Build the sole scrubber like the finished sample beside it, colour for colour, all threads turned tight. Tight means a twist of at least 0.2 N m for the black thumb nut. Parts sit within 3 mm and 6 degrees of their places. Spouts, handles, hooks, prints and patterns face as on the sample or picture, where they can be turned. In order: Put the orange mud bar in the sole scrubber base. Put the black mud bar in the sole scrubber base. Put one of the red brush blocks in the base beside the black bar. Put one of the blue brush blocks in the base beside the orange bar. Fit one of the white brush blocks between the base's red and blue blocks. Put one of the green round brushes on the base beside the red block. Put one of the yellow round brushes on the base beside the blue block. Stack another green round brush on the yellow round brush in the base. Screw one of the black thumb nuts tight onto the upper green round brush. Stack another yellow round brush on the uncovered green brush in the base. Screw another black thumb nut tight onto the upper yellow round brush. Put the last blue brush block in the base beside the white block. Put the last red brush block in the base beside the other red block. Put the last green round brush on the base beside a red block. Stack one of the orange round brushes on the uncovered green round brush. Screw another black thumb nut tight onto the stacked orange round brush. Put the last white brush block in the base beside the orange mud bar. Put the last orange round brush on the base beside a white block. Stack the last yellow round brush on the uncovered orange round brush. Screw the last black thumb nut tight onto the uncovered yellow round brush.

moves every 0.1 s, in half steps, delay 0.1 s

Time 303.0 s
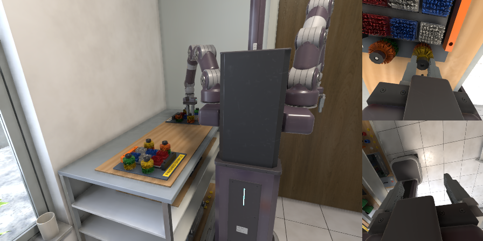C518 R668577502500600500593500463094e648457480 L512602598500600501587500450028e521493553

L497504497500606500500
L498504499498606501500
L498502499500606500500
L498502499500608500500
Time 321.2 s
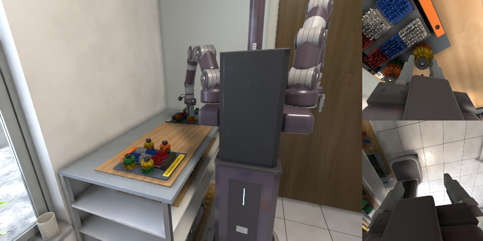C518 R668577503500600500593500463094e648457480 L511603598500600500553500415038e521494553

L501498498500398500500
L499498498500398500500
L499498498500398500500
L499498498500398500500
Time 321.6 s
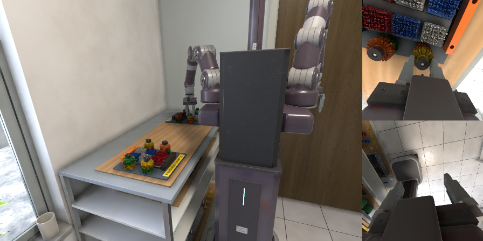C518 R668577503500600500593500463094e648457480 L511603598500600500598500478038e521494553

L499498498500398500500
L499498498500398500500
L501496498500398500500
L501496498500398500500
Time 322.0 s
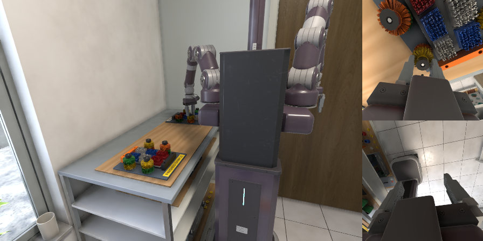C518 R668577503500600500593500463094e648457480 L511603598500600500585500553038e521494553

L499498498500398500500
L499498498500398500500
L501498498501398502500
L501498498501396502500
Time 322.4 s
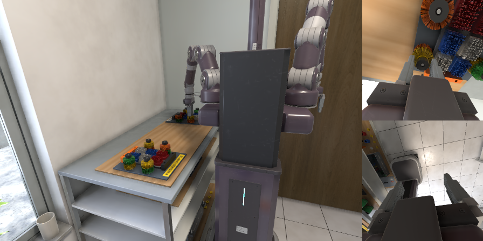C518 R668577503500600500593500463094e648457480 L511603598501600500522500598038e521494553

L499498498500398500500
L499498498502398499500
L499498498502398499500
L501498498500398500500
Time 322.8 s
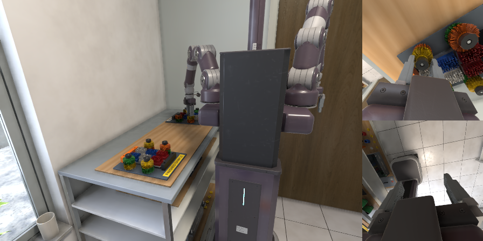C518 R668577503500600500593500463094e648457480 L511603598500600501446500584038e521493553

L501498498500398500500
L499498498500398500500
L499498498500404500500
L499498498500440500500
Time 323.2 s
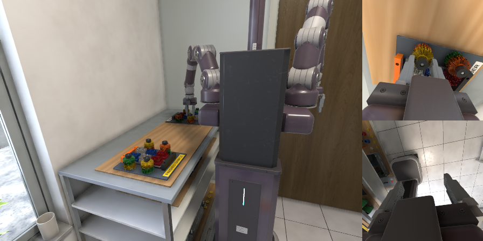C518 R668577503500600500593500463094e648457480 L511603598500600501402500521038e521493553

hold
hold
L501498498500500500462
hold
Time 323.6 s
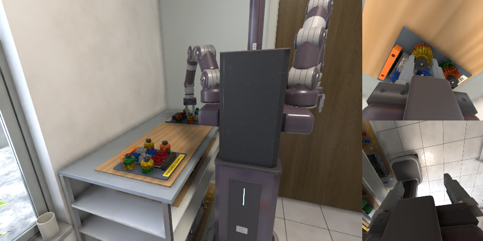C518 R668577503500600500593500463094e648457480 L511603598500600501400500495038e521493553

hold
hold
L499498498501508502500
L499498498501544502500
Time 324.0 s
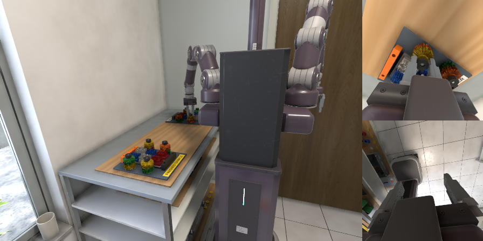C518 R668577503500600500593500463094e648457480 L511603598500600501400501494028e521493553

L499498498500582500500
L499498498500600500500
L499498498500602500500
L499498498500602500500
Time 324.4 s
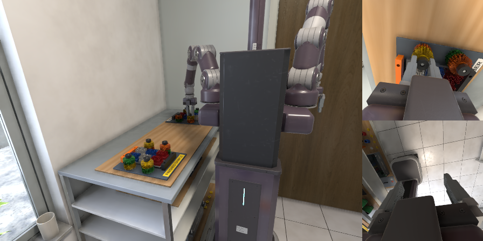C518 R668577503500600500593500463094e648457480 L511603598500600500411500546028e521494553

L499498498500602500500
L499498498500602500500
L499498498502602499500
L499498498502602499500
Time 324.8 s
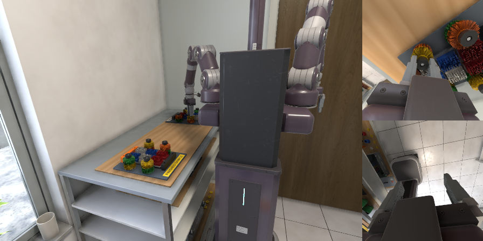C518 R668577503500600500593500463094e648457480 L511603598500600500469500595028e521494553

L499498498502602499500
L499498498502602499500
L499498498502602499500
L499498498500602500500
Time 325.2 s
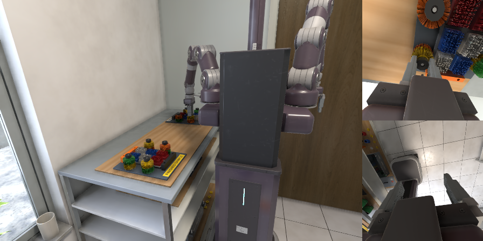C518 R668577503500600500593500463094e648457480 L511603598500600500546500589028e521494553

L499498498499602498500
L499498498499602498500
L499498498499602498500
L499498498499602498500
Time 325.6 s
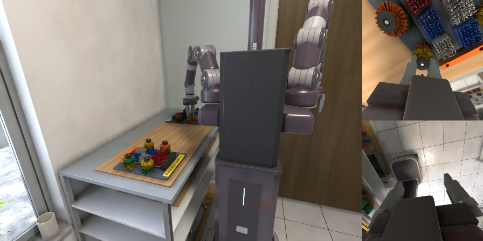C518 R668577503500600500593500463094e648457480 L511603598500600500595500530028e521494553

L499498498499602498500
L499498498499602498500
L499498498499602498500
L499498498499602498500
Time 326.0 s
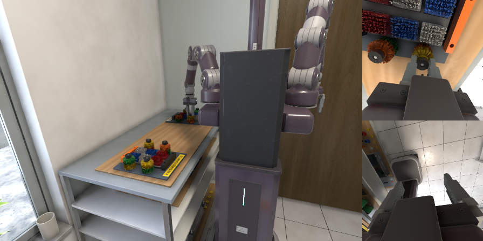C518 R668577503500600500593500463094e648457480 L511603598499600501589501454028e521494553

L499498498499602498500
L499498498498602499500
L499498498498602499500
L499498498498602501500
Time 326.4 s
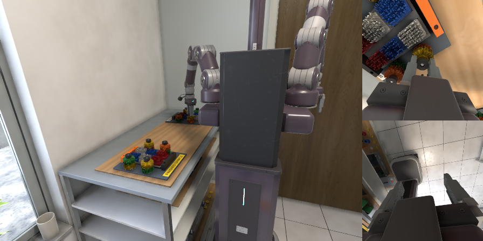C518 R668577503500600500593500463094e648457480 L511603598500600501530501405028e521494553

L499498498498602501500
L499498498498602501500
L499498498498602501500
L499498498498602501500
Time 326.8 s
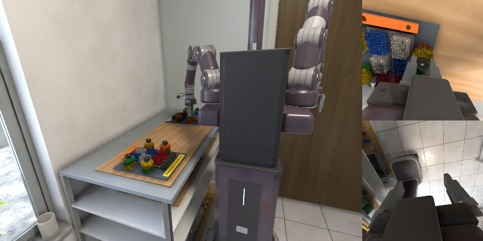C518 R668577503500600500593500463094e648457480 L511603598500600501454501411028e521493553

L499498498498596501500
L499498498498560501500
hold
hold
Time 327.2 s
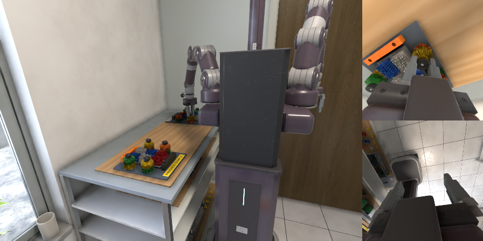C518 R668577503500600500593500463094e648457480 L511603598500600501410501457028e521494553

hold
L499498498499500502510
hold
hold
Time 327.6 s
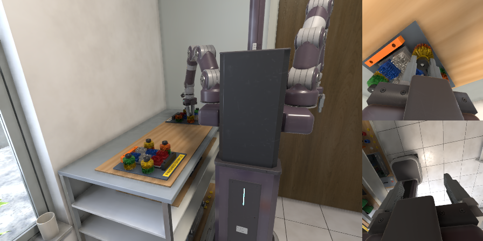C518 R668577503500600500593500463094e648457480 L511603598500600501409501458038e521493553

hold
L499498496500476500500
L499498496500432500500
L499498498500404500500
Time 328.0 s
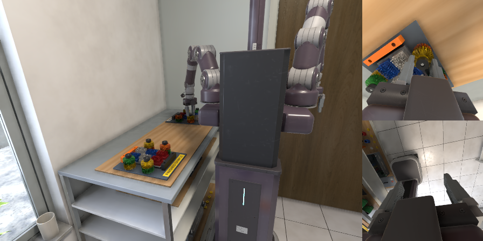C518 R668577503500600500593500463094e648457480 L511603598500600501413500451038e521494553

L501498498500396500500
L501498498500396500500
L499498498500396500500
L499498498500394500500
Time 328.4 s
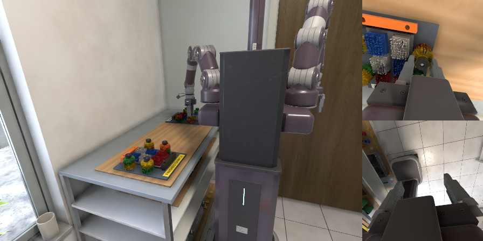C518 R668577503500600500593500463094e648457480 L511603598500600500471500404038e521494553

L501498498500394500500
L501498498500396500500
L499498498500396500500
L499498498500394500500
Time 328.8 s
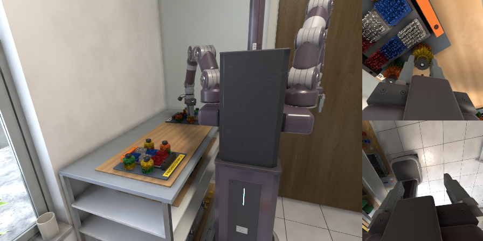C518 R668577503500600500593500463094e648457480 L511603598500600500549500413038e521494553

L499498498500394500500
L501498498500396500500
L501498498500396500500
L499496498500396500500
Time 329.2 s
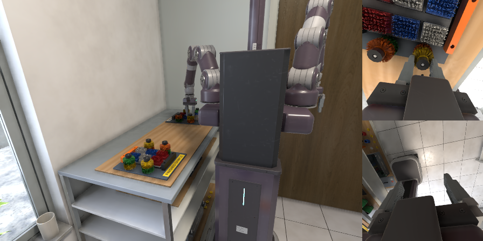C518 R668577503500600500593500463094e648457480 L511603598500600500597500475038e521494553

L499496498500396500500
L499498498500394500500
L501498498500394500500
L501498498500396500500
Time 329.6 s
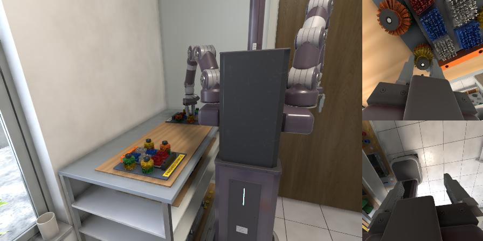C518 R668577503500600500593500463094e648457480 L511603598500600500585500553038e521494553

L499498498500396500500
L499498498500394500500
L499498498502394499500
L501498498502396499500
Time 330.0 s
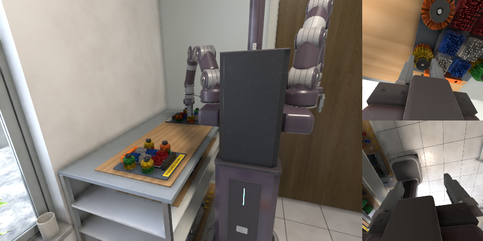C518 R668577503500600500593500463094e648457480 L511603598500600500520500598038e521494554

L501498498500396500500
L499498498500420500500
L499498498500462500500
hold
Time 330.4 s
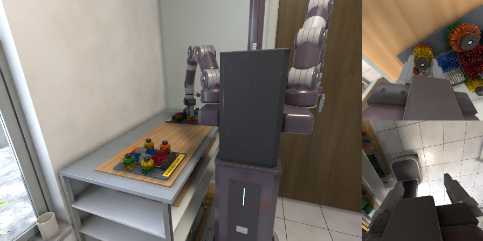C518 R668577503500600500593500463094e648457480 L511603598500600501447500585038e521493553

hold
L499498498500500500462
hold
hold
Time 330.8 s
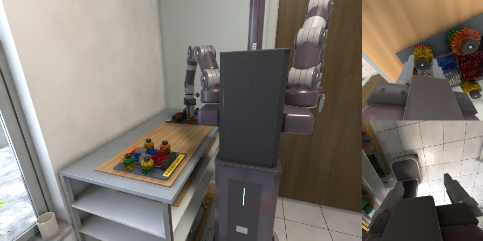C518 R668577503500600500593500463094e648457480 L511603598501600500446500584032e521493553

hold
L501498498500526500500
L501498498500568500500
L501498498500596500500
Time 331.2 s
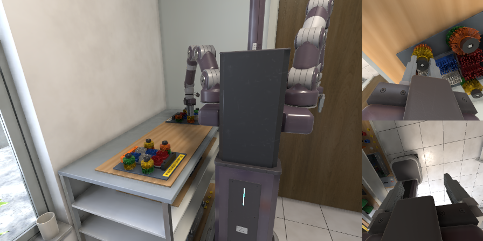C518 R668577503500600500593500463094e648457480 L511603598500600500453500588028e521493553

L501498498500604500500
L501498498500604500500
L501498498502604499500
L501498498502604499500
